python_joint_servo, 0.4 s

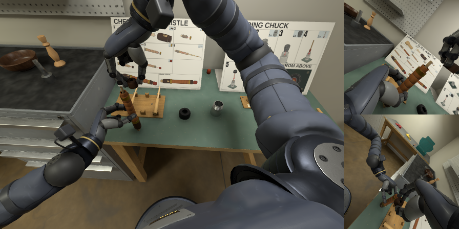R joints 85 36 -47 118 94 -93 14, 417 -70 1115, 3 -3 -100, 40 91 -2, 19, tips 16 30 124, 23 65 125, 6 63 125, -10 42 56, -22 42 51. L joints 48 45 -73 135 -3 -43 143, 440 -39 977, 12 -96 -25, -99 -12 -1, 20, tips 15 -30 124, 23 -65 125, 7 -65 125, -10 -43 56, -22 -42 51. Torso joints 631. Base. Camera 118 -34 1336, 55 -28 -79, -45 -89 0
right.servo_j([1.489, 0.632, -0.826, 2.053, 1.643, -1.620, 0.245])
right.gripper.move(0.019)
right.move_thumb(0.016, 0.030, 0.124)
right.move_index(0.023, 0.065, 0.125)
right.move_middle(0.006, 0.063, 0.125)
right.move_ring(-0.010, 0.042, 0.056)
right.move_little(-0.022, 0.042, 0.051)
left.servo_j([0.839, 0.779, -1.282, 2.349, -0.055, -0.746, 2.500])
left.gripper.move(0.020)
left.move_thumb(0.015, -0.030, 0.124)
left.move_index(0.023, -0.065, 0.125)
left.move_middle(0.007, -0.065, 0.125)
left.move_ring(-0.010, -0.043, 0.056)
left.move_little(-0.022, -0.042, 0.051)
torso.move(0.631)
base.move(0.000, 0.000, 0.000)

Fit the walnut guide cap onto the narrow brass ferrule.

right.servo_j([1.537, 0.539, -0.905, 2.009, 1.509, -1.619, 0.412])
right.gripper.move(0.004)
right.move_thumb(0.016, 0.039, 0.121)
right.move_index(0.023, 0.060, 0.124)
right.move_middle(0.006, 0.058, 0.124)
right.move_ring(-0.011, 0.042, 0.056)
right.move_little(-0.021, 0.041, 0.052)
left.servo_j([0.841, 0.777, -1.284, 2.349, -0.052, -0.748, 2.499])
left.gripper.move(0.005)
left.move_thumb(0.016, -0.038, 0.122)
left.move_index(0.023, -0.061, 0.124)
left.move_middle(0.006, -0.059, 0.123)
left.move_little(-0.021, -0.041, 0.052)
